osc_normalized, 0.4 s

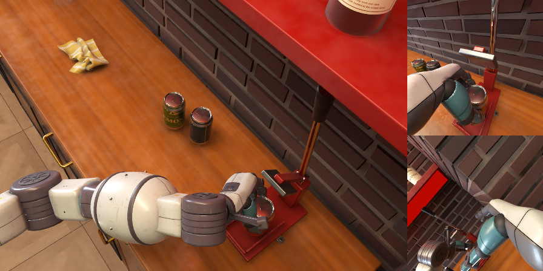R 655 -231 256, 62 78 -10, 79 -62 6, 119, tips 21 -14 152, 30 130 154, 6 130 155. L 916 -48 119, 34 -35 -87, -71 -71 1, 59, tips 21 -15 153, 30 -95 154, 6 -94 154. Camera 554 -223 954, 38 42 -82, 79 -61 6

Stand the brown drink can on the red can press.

[0.000, 0.001, 0.000, 0.000, 0.000, 0.000, -1.00, 0.000, 0.000, 0.000, 0.000, 0.000, 0.000, 0.000, 0.000, 0.000, 0.005, 0.000, -0.107, 0.000, 0.000, 0.000, 0.26, 0.000, 0.000, 0.000, 0.000, 0.000, 0.000, 0.000, 0.000, 0.000]
